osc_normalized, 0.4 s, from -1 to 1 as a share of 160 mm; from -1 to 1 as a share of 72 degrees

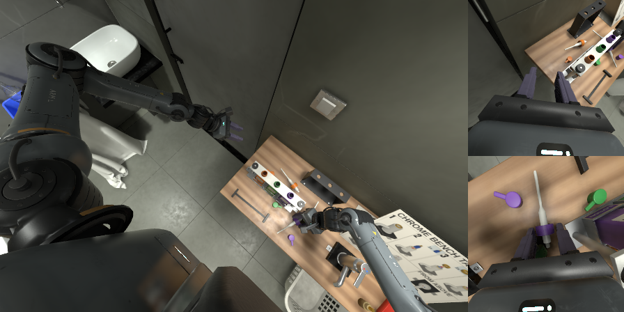R 381 -211 932, -22 21 -95, 31 94 14, 42. L 468 238 1114, 47 -57 -67, -77 -64 0, 38. Base. Camera 200 34 1814, 24 21 -95, 66 -76 0

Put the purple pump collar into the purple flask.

[-0.006, 0.008, -0.067, 0.000, 0.000, 0.000, 0.11, 0.000, 0.000, 0.000, 0.000, 0.000, 0.000, 0.18, 0.000, 0.000, 0.000]
